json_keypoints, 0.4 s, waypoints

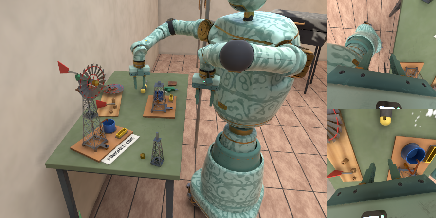R 383 -444 98, 5 5 -100, -96 26 -3, 36. L 275 11 191, 1 1 -100, 71 -71 0, 50. Base. Camera 895 768 729, -41 -75 -51, -88 48 0
{"right": {"points": [377.5, -449.9, 218.1, 410.1, -451.3, 99.3, 355.8, -436.5, 97.5]}, "left": {"points": [273.7, 9.0, 311.5, 299.6, -14.0, 191.4, 250.4, 35.3, 191.6]}, "base": [0.0, 0.0, 0.000]}

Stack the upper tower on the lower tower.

{"right": {"points": [428.9, -317.5, 244.3, 463.8, -308.4, 126.8, 410.7, -307.8, 123.1]}, "left": {"points": [273.6, 9.0, 311.4, 299.4, -14.0, 191.3, 250.2, 35.3, 191.6]}, "base": [0.1, 0.1, 0.000]}
